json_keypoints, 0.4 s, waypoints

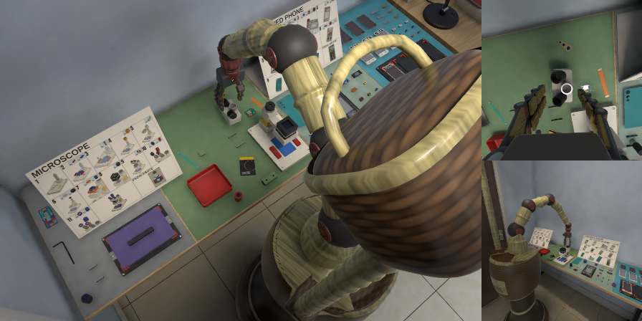R 640 -228 911, 0 0 -100, -33 -94 0, 70. Base. Camera 42 404 2092, 29 -35 -89, -73 -68 3
{"arm": {"points": [639.8, -228.1, 1030.9, 655.1, -185.1, 911.1, 625.5, -270.3, 910.6]}, "base": [0.0, 0.0, 0.000]}

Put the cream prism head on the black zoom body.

{"arm": {"points": [640.8, -228.9, 963.7, 655.7, -186.6, 843.6, 626.0, -271.9, 843.8]}, "base": [0.1, 0.2, 0.000]}
